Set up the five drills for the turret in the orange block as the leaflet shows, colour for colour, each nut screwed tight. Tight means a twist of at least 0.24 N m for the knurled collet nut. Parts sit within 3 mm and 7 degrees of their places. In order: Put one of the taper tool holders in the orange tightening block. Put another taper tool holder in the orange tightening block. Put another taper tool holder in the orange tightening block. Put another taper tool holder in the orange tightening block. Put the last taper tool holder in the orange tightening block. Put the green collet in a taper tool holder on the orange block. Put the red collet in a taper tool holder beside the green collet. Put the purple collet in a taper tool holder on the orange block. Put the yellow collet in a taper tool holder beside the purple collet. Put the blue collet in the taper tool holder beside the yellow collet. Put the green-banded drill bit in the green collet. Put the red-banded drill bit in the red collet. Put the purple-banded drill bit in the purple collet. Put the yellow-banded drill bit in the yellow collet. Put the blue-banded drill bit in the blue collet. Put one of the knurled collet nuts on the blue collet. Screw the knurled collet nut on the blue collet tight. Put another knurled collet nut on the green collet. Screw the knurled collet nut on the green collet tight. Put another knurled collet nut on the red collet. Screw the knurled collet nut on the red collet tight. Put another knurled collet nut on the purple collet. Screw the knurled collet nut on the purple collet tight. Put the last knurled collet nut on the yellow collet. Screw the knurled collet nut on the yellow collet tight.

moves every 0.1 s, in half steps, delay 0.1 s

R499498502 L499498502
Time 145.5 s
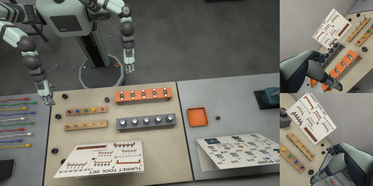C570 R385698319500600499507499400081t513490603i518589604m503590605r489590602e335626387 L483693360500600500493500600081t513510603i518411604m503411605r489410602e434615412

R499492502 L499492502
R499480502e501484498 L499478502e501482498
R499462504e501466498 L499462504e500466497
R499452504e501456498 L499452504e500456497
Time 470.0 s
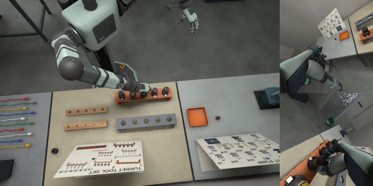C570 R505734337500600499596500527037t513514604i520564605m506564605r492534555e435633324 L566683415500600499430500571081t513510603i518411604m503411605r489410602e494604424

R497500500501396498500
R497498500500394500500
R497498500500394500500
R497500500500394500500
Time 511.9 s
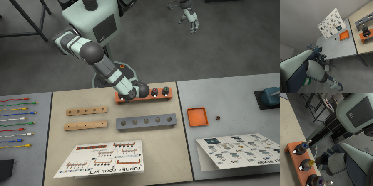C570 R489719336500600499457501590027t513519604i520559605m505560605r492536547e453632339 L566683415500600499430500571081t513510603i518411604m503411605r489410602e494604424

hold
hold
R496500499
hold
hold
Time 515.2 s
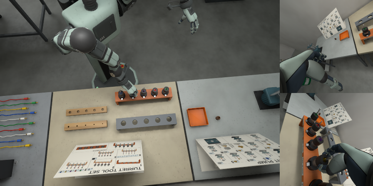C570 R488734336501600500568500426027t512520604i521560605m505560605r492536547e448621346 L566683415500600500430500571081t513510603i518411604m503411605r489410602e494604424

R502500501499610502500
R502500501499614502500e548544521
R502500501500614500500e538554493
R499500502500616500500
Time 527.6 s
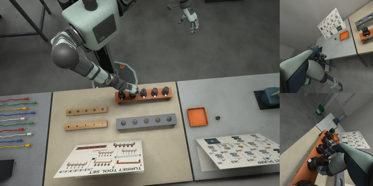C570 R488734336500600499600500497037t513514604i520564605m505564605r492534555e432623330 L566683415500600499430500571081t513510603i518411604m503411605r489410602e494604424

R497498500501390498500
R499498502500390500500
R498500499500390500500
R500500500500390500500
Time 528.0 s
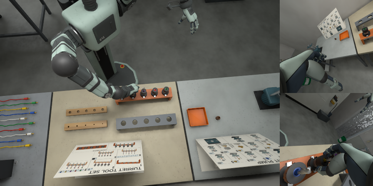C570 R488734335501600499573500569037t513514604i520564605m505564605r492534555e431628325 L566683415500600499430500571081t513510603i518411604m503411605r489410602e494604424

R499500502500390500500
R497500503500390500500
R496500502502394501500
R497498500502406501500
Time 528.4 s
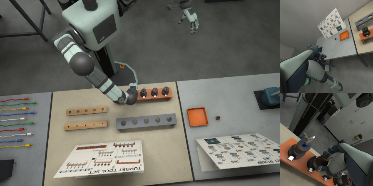C570 R488735335501600500502500600037t513514604i520564605m505564605r492534555e444635329 L566683415500600500430500571081t513510603i518411604m503411605r489410602e494604424

R499498502500424500500
R497498503500454500500
R497500503
hold
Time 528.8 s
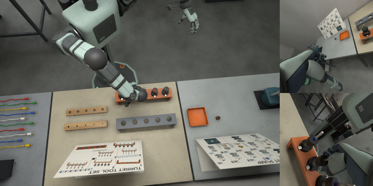C570 R488734336501600501457500590037t513514604i520564605m505564605r492534555e455639337 L567683415500600499430500571081t513510603i518411604m503411605r489410602e494604424

hold
Rt500501500i500499500m500499500
R497498500498504499500t500505500i500496500m500496500
R497498500498508499500i500495500m500495500
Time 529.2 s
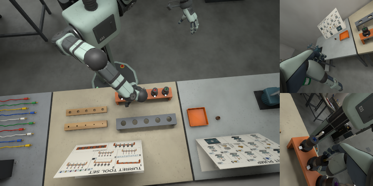C570 R488735335501600501457500590036t513515604i520564605m505563605r492534555e455639337 L566683415500600499430500571081t513510603i518411604m503411605r489410602e494604424

R497498500500512500500t500505500i500495500m500495500
R499500502500524500500t500501500i500495500m501500500
R497500500500540500500i500499500m500499500
R497498500500570500500t501508498i500497499m500496498
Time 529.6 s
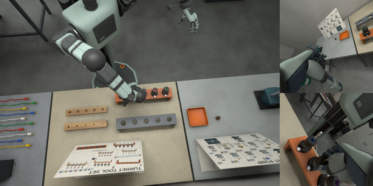C570 R488735335501600500470500595030t512518605i520559606m506561605r492534555e453638335 L566683415500600499430500571081t513510603i518411604m503411605r489410602e494604424

R499500502500594500500t502513497i499495499m499493498r500500497
R497498503500608500500t502513497
R497498503500610500500t502514497i499493498m500493498
R497498503500610500500r500500498e430474476
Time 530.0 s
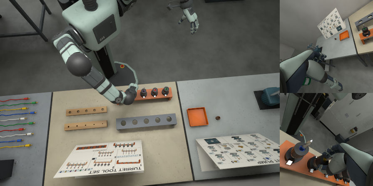C570 R488735335501600500537500593028t512519604i520560605m505560605r492534552e441634328 L566683415500600499430500572081t513510603i518411604m503411605r489410602e494604424

R497498503500610500500t503516496i499492498m500493498r500500498
R497498503500610500500m500492498r500500498
R499498504500612500500t504516496r500500498
R499498504499608502500r500500498
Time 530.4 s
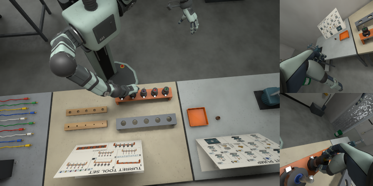C570 R488735335500600500592500538027t511520604i520559605m505560605r492534550e429628325 L566683415500600500430500571081t513510603i518411604m503411605r489410602e494604424

R499498504499604502500
R500500503497596500500e542484534
R499500504497584500500r500501499e541500523
R499498504500576500500e558502537
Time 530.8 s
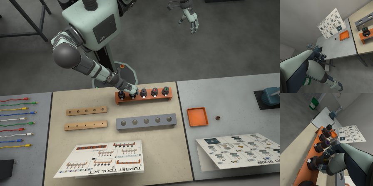C570 R488735335500600499595500468027t512520604i520559605m505559605r492534549e433623331 L566683415500600499430500571081t513510603i518411604m503411605r489410602e494604424

R500498503500576500500e579498564
R500500503499576502500e580510560
R500498503499580502500r500501499e573520553
R502498501499592502500
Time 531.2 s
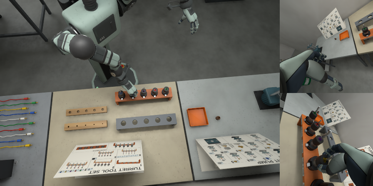C570 R488734336501600500565500424027t513520604i520560605m505559605r492535548e446624340 L566683415500600499430500571081t513510603i518411604m503411605r489410602e494604424

R502500501499606502500
R502498501499612502500
R500498500499612502500
R500500500500612500500
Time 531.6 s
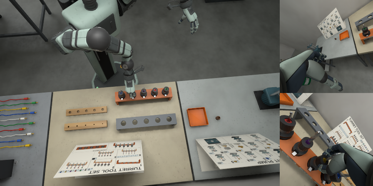C570 R488734336501600500496500400027t513520604i520559605m505559605r492536547e459628352 L566683416500600499430500571081t513510603i518411604m503411605r489410602e494604424

R499500502500612500500
R497500500502614501500
R497500500502614501500e526548504
R497500500502612501500e523542510
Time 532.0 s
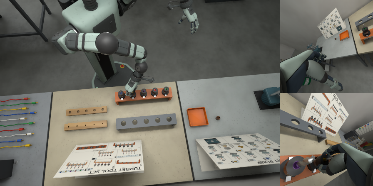C570 R488735335501600500426501433027t512520604i520559605m505559605r492536547e465637354 L566683415500600499430500571081t513510603i518411604m503411605r489410602e494604424

R497500503502608501500
R497500503502592501500e509532492
R497500500500570500500
R497498500500538500500
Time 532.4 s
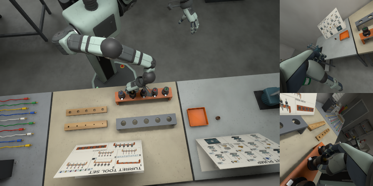C570 R488735335500600500400500497027t513520604i520559605m505559605r492536547e468645353 L567683415500600499430500571081t513510603i518411604m503411605r489410602e494604424

Rt504516496r500501500
hold
hold
R496498502500504500500t502511498i499494499m500495498
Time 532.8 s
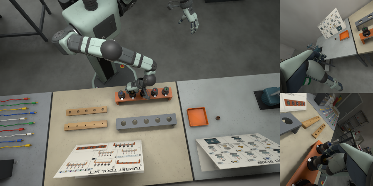C570 R488735335500600500400500508027t513520604i520559605m505559605r492537547e468646352 L566683415500600499430500571081t513510603i518411604m503411605r489410602e494604424

R496498502500508500500t500503500i500498500m500498500
R497498500501502498500t499500500i500501500m500501500
R497500500501494498500t500500499
R497500500500488500500t500500499i500501500m500501500
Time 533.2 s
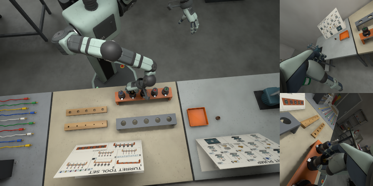C570 R488735335501600500400501510030t512518605i520561605m505560606r492537547e468646351 L566683415500600499430500571081t513510603i518411604m503411605r489410602e494604424

R496498502500482500500t500499500i500501500m500501500
R497498503500466500500t500497500i500504500m500504500e504482525
R499500502500446500500i500503500
R496500502500420500500r500499501e499470531
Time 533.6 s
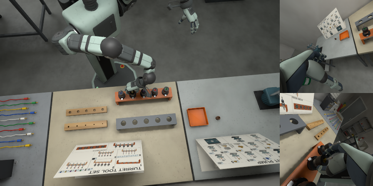C570 R488735335500600500400500491035t512516604i520563605m505563606r492537547e468644354 L567683415500600499430500571081t513510603i518411604m503411605r489410602e494604424

R496498502501402498500r500498504e491468513
R499498502501394498500r500498505e484468500
R497498500498392499500r500498505e479470487
R497498500498390499500r500499504e475468483
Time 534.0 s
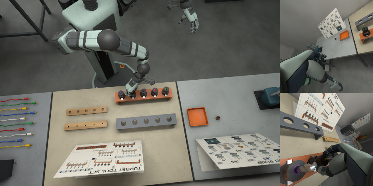C570 R488735336500600501430501428037t512515604i520564605m505565606r492534551e466637357 L566683416500600499430500571081t513510603i518411604m503411605r489410602e494604424

R499498502500392497500r500500503
R499500502501390498500r500500502
R499498502500390500500
R497498500498390499500r500500501
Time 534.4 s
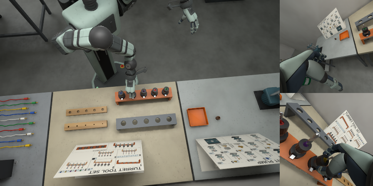C570 R488735336500600501502501400037t512515604i520564605m505565606r492534555e461629355 L566683415500600499430500571081t513510603i518411604m503411605r489410602e494604424

R497498500500394497500
R497500500501402498500e433482428
R496500499501412498500e433480443
R496498499501416498500e438480459
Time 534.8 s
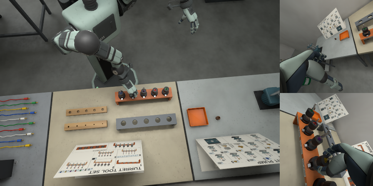C570 R488735336500600500568500427037t512515604i520564605m505565606r492534555e450624345 L566683415500600499430500571081t513510603i518411604m503411605r489410602e494604424

R497496500500418497500e437492450
R500496500500418497500
R500498497500412500500m500499500
R498500496500402500500
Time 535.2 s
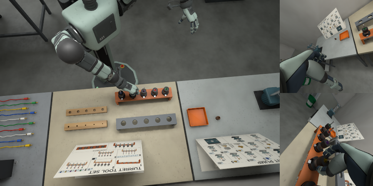C570 R488734336500600499597499477037t512515604i520564605m505565606r492534556e437622334 L566683416500600499430500571081t513510603i518411604m503411605r489410602e494604424

R498500499501394498500
R499500502501390498500
R499500502500390500500
R498500499500390500500
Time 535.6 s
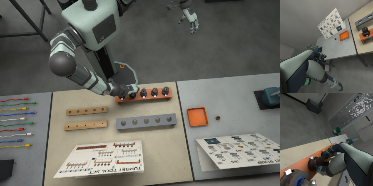C570 R487735335501600500587500550037t512515604i520564605m505564606r492534556e429627325 L566683415500600500430500571081t513510603i518411604m503411605r489410602e494604424

R498498499500390500500
R499498502500390500500
R497500503500390500500
R497500503500392500500
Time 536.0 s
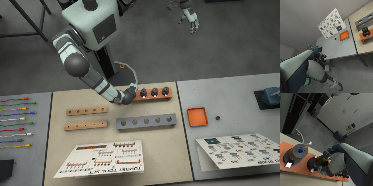C570 R488735335501600500526500597037t512515604i520564605m505564606r492534556e440633327 L566683415500600500430500571081t513510603i518411604m503411605r489410602e494604424

R497500500500402500500
R499498502500420500500
R499498502500450500500
R497498503500478500500
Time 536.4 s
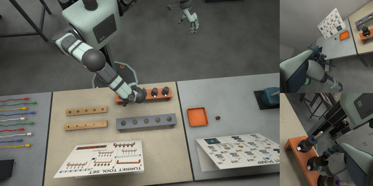C570 R488735335501600500462500592037t512515604i520564605m505564606r492534556e453638335 L566683415500600499430500571081t513510603i518411604m503411605r489410602e494604424

R496500499
hold
R497500500
hold
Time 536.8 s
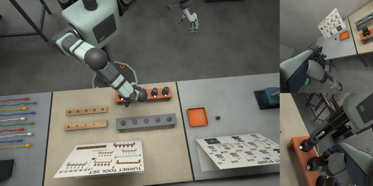C570 R488735335501600500457500590037t512515604i520564605m505564606r492534556e455639337 L566683415500600499430500571081t513510603i518411604m503411605r489410602e494604424

Rt500502501i500498500m500497500
R499498502500502500500t500504501i500495500m500494500
R497498500500504500500t500505500i500495500
R497498500500506500500t500506500i500494500m500494500
R496500502500512500500t500501500i500494500m500499500
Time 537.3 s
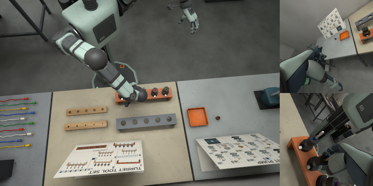C570 R488735335501600500459500591030t512517605i520560605m505560606r492534556e455639336 L566683415500600499430500571081t513510603i518411604m503411605r489410602e494604424

R496500502500526500500t501505499i499498500m500497499
R497498500500542500500t502512498i499496499m500495498r500500498
R497500500500570500500t503519495i499494498m500492497
R496500502500594500500t503519495i499492498m499491497r500500497
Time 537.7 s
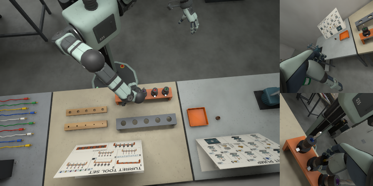C570 R488735335501600500476500597028t512517605i520558606m505558606r492534555e451638333 L566683415500600499430500571081t513510603i518411604m503411605r489410602e494604424

R496498502500606500500t503520495i499491498m499490497
R497498503500608500500r500500498e426474469
R497498503500606500500t504519495r500500498
R497498503500606500500r500500498
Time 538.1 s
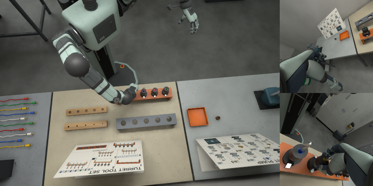C570 R488735335501600500545500589027t511519605i521558606m505558606r492534552e438632326 L566683415500600499430500571081t513510603i518411604m503411605r489410602e494604424

R497498503500608500500
R496500505499608502500r500500498
R496500505499608502500
R498498506500606500500
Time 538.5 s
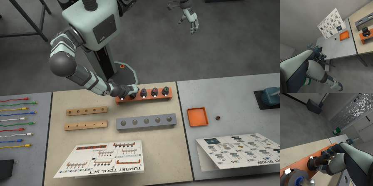C570 R488735335500600500595500533027t511519605i521558606m505558606r492534550e429627326 L566683415500600500430500571081t513510603i518411604m503411605r489410602e494604424

R499500504500596500500i498490497r500501498e539484532
R499500504500586500500e541498523
R497498503499582502500e558502537
R497498503499580502500e579500562
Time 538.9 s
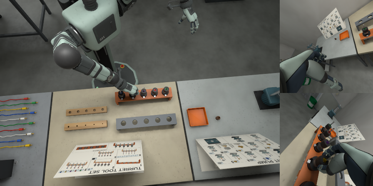C570 R488735335501600500594499465027t511519605i520558605m505558606r492535548e434624331 L566683415500600499430500571081t513510603i518411604m503411605r489410602e494604424

R499500504499578502500m500490496r500501499e580510560
R499498504499586502500e578520560
R500498503500596500500
R500500503500602500500
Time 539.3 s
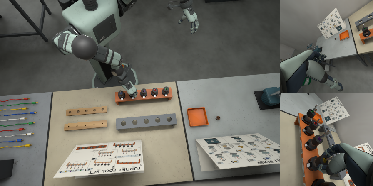C570 R488735336500600500559500419027t512519605i520558605m505558606r492536547e449625342 L566683415500600499430500571081t513510603i518411604m503411605r489410602e494604424

R500498503499606502500
R500498503499598502500
R500498503499580502500
R500498503500552500500
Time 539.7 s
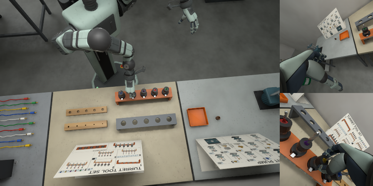C570 R488735336501600500492500400027t512519605i520558605m505558605r492536546e460630353 L566683415500600499430500571081t513510603i518411604m503411605r489410602e494604424

R499498502500524500500
hold
hold
hold
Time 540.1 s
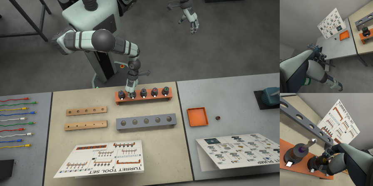C570 R488735336501600500469500405026t511519604i520558605m505558605r492536546e462633354 L566683415500600499430500571081t513510603i518411604m503411605r489410602e494604424

hold
R500502503500506500500t506523493i498488497m500488496r500500501
R499504502500514500500t507535486i498482494m500482492
R500502500500522500500t508540480i497479492m499479490
R500502500500526500500t509540480i497478492m499478490
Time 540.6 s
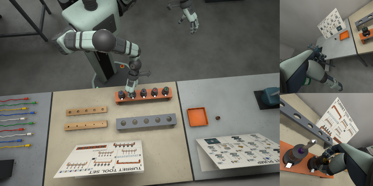C570 R488735336500600500463500407026t511520604i521558605m506558605r492536547e463633354 L566683415500600499430500571081t513510603i518411604m503411605r489410602e494604424

R500502500500528500500
R500502500501530498500t510540480
R500502500501530498500
R500502500500530500500
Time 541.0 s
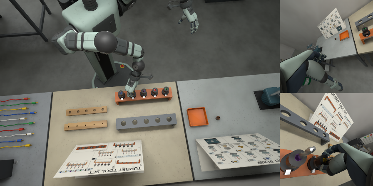C570 R488735335501600500445500416025t508520604i522556605m510558605r492536547e464636354 L566683415500600499430500571081t513510603i518411604m503411605r489410602e494604424

R500502500500530500500t513541479m494477489r500500499
R502502501501530498500
R499502502501530498500t516541479
R499502502502530501500e510514506
